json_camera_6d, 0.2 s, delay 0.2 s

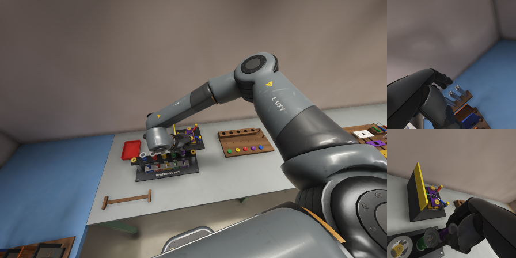R -57 99 649, 8 68 73, 59 -62 52, 12, tips 17 32 123, 25 61 124, 6 61 125, -14 43 57. L -663 227 287, -1 67 74, 100 -5 5, 96, tips 17 13 122, 29 -106 123, 6 -107 125, -18 -107 121. Base. Head -17 48. Camera 721, 0 -67 -74
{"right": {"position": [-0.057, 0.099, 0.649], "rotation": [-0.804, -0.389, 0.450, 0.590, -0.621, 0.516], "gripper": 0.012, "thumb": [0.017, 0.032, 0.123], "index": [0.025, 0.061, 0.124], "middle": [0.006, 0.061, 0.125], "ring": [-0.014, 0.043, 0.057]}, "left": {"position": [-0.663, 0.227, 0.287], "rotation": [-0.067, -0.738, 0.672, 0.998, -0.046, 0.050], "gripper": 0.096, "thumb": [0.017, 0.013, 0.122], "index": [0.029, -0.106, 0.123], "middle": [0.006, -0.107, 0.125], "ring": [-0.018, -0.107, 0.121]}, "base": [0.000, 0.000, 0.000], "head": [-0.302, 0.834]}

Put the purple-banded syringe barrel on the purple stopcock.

{"right": {"position": [-0.057, 0.103, 0.653], "rotation": [-0.804, -0.388, 0.451, 0.589, -0.622, 0.516], "gripper": 0.000, "thumb": [0.021, 0.064, 0.109], "index": [0.024, 0.046, 0.118], "middle": [0.006, 0.043, 0.116], "ring": [-0.013, 0.043, 0.057]}, "left": {"position": [-0.664, 0.227, 0.288], "rotation": [-0.068, -0.738, 0.672, 0.998, -0.046, 0.050], "gripper": 0.096, "thumb": [0.017, 0.013, 0.122], "index": [0.029, -0.106, 0.123], "middle": [0.006, -0.107, 0.125], "ring": [-0.018, -0.107, 0.121]}, "base": [0.000, 0.000, 0.000], "head": [-0.302, 0.834]}
